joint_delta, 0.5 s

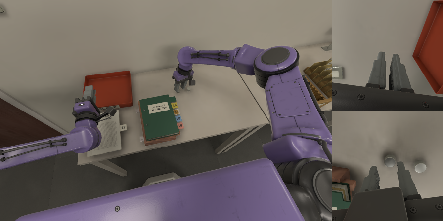R joints 93 28 56 67 -47 -70 31, 599 -194 43, -2 11 -99, 32 -94 -11, 35. L joints 85 64 62 136 -52 91 -8, 521 202 225, 100 1 -10, -10 0 -100, 13. Torso joints 735. Base. Head -12 60. Camera 115 -14 684, 48 -11 -87, -21 -98 0

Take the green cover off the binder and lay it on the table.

R409691640575714554400480 L345215506438208905274500 B500500500
